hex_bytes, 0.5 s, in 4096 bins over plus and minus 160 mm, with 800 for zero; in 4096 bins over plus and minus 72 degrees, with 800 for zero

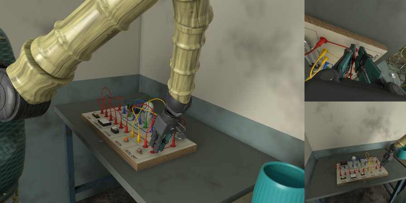R 44 490 916, -26 91 31, -78 -1 -62, 11. Base. Camera 566, 2 33 95, 100 -5 0

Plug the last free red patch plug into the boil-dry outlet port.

8388098698017F37FFFFF800800800
